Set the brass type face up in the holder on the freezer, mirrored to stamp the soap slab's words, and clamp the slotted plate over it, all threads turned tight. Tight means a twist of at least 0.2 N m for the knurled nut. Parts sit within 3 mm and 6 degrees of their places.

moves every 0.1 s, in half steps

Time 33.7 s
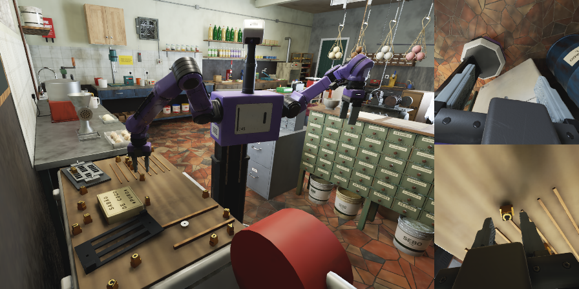C522 R420628485500600500401500487040e476517458 L641562484500600500484500401094e660520565

R500510500500502500494
R500520500500502500488
R498530501
R498534501
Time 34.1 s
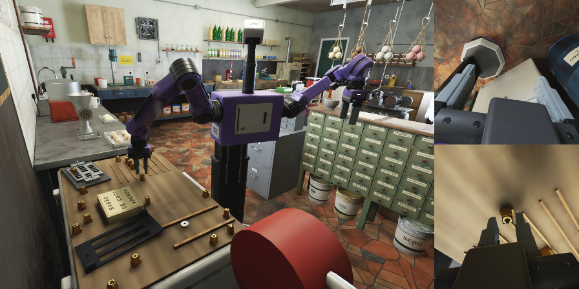C522 R420630485500600500401500488028e474518458 L641562484500600500484500401094e660520565

R500530500e481516491
R500524500e487514492
R500516500
hold
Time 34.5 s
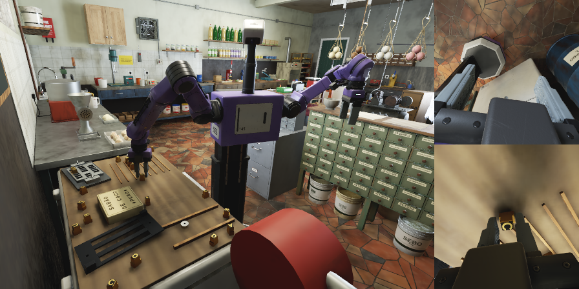C522 R420635485500600500401500488028e471520457 L641562484500600500484500401094e660520565

hold
hold
R500500500500500500472
hold
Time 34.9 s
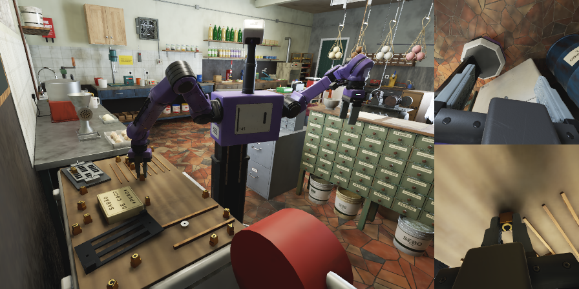C522 R419635485500600500401500488020e471520457 L641562484500600500484500401094e660520565

hold
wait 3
R500478500
R497454500
R488420501500496500500
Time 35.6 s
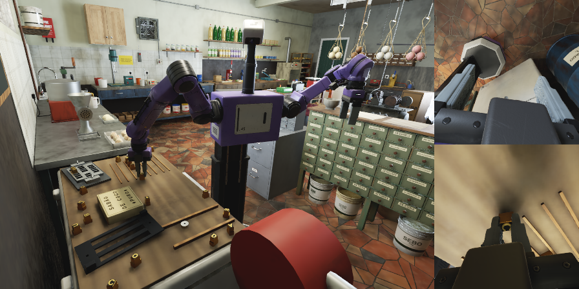C522 R419633484500600500401500488017e473519458 L641562484500600500484500401094e660520565

R472400506500492500500e544474512
R433404514500482500500e501486512
R394426521500474500500
R360456526500466500500
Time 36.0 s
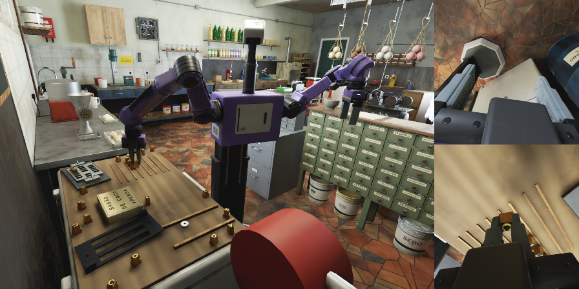C522 R414619485500600500402500482017e475516460 L641562484500600500484500401094e660520565

R344478528500462500500
R339490531501458502500e373534529
R341496530501456502500e374544535
R342498532500454503500e378552543
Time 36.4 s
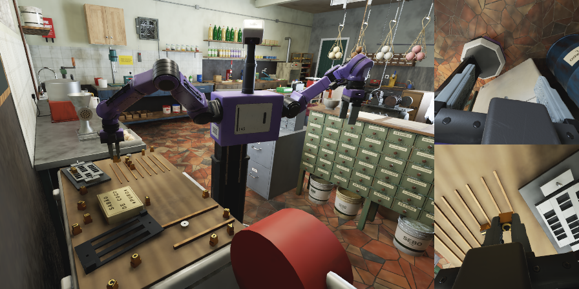C522 R386615490501600500409501459017e455520464 L640561484500600500484500401094e660520565

R341500530500454503500
R341502530500456503500
R343506529500460503500
R356512527500466503500
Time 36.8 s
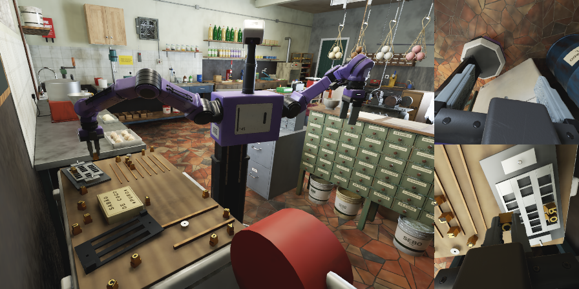C522 R360615495501600500422501438017e435530474 L641562484500600500484500401094e660521565

R377520521500474503500e415594563
R413530514500482503500e439588542
R448536506500488503500
R476536501
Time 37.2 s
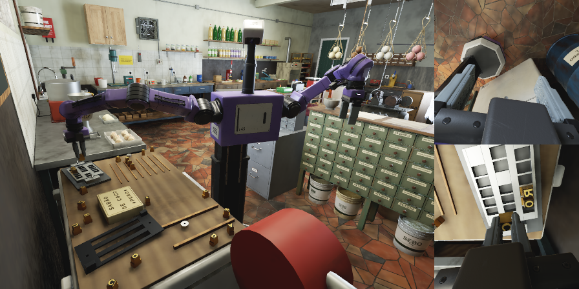C522 R343619498501600500430501429017e423544483 L641562484500600500484500401094e660521565

R490532500
hold
R500510500
hold
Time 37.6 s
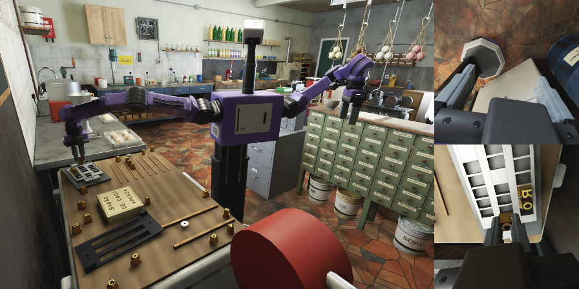C522 R342623498500600500431500428017e422546484 L641562484500600500484500401094e660521565

hold
hold
R501510502
R501518502
R501528502
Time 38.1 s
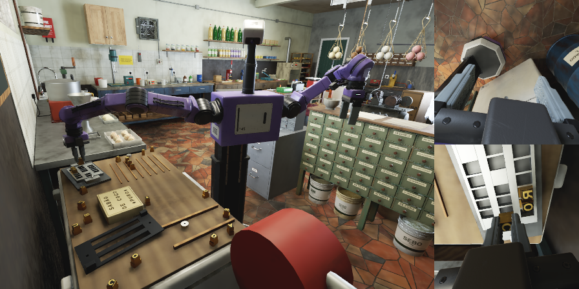C522 R342624498500600500431500428017e422547484 L641562484500600500484500401094e660521565

R500530500
R500530500
R500528500
R500524500
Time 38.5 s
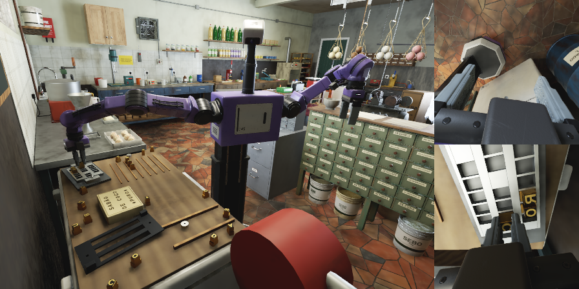C522 R342629498500600500431500428017e421549484 L641562484500600500484500401094e660520565

R500520500
R500512500
R500506500500500500510
hold
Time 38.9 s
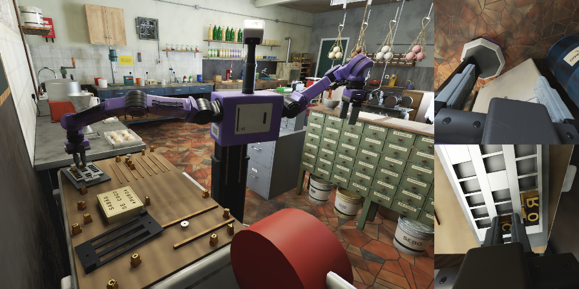C522 R342632498500600500431500428022e421550485 L641562484500600500484500401094e660520565

hold
hold
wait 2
R500478500
R505456496500502500500
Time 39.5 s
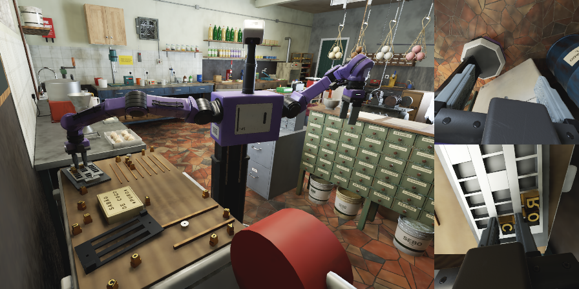C522 R342632498500600500431500428027e421550485 L641562484500600500484500401094e660521565

R529438481500514500500
R562438462500528500500
R597454439500542500500
R620472424500554500513e594416416
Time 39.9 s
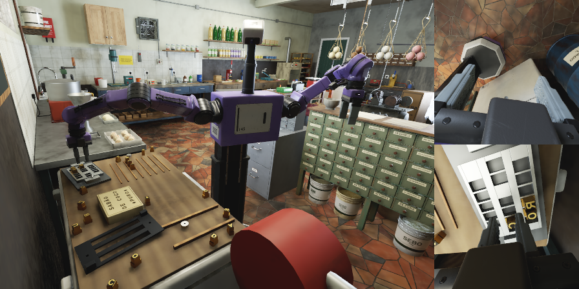C522 R349622494499600500422499437027e428539478 L641561484500600500484500401094e660520565

R633490414502566499500e604430416
R638498414500574497500e610444419
R639502412500580497500e614452429
R639502412499586498500e617460436
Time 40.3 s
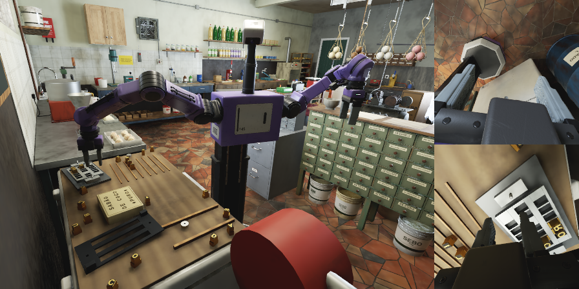C522 R368621482499600500406499465040e445529465 L641562484500600500484500401094e660520565

R639502412499590498500e623466444
R640500414500592497500e624474453
R639500415500592497500e628480461
R638502414500590497500e630484471
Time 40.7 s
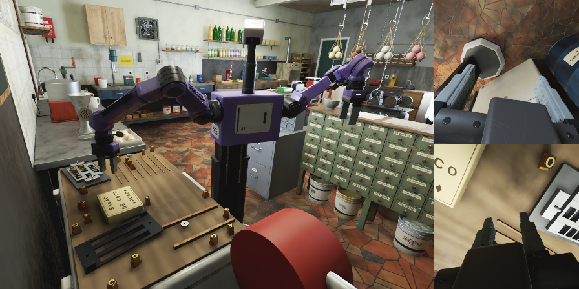C522 R390621468499600500401499514040e465524456 L641562484500600500484500401094e660520565

R638502414499588498500e630488481
R638502414499584498500e630490491
R638500414499580498500e629494500
R636502415499574498500e622498507
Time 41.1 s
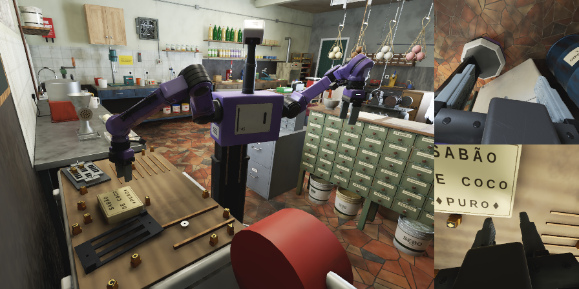C522 R412621454499600500419499559040e487522454 L641562484500600500484500401094e660520565

R625508420499562498500e608502512
R611516428499550498500e588506512
R582526447499536498500e559512506
R554532465500524497500
